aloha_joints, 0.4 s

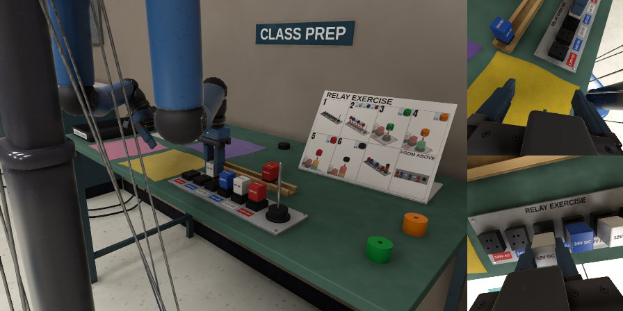R joints -38 -4 104 0 -99 38, 341 -15 80, 0 0 -100, 0 -100 0, 33. L joints 39 -13 106 40 -108 -106, 333 243 107, 17 -65 -74, -97 -26 0, 94. Torso joints 830. Base. Camera -299 -753 436, 66 68 -31, 72 -70 1
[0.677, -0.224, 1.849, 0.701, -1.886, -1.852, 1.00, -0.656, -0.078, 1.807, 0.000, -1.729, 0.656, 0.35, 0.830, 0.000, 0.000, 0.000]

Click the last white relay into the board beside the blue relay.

[0.677, -0.224, 1.849, 0.701, -1.886, -1.853, 1.00, -0.655, -0.078, 1.782, 0.000, -1.703, 0.654, 0.00, 0.830, 0.000, 0.000, 0.000]
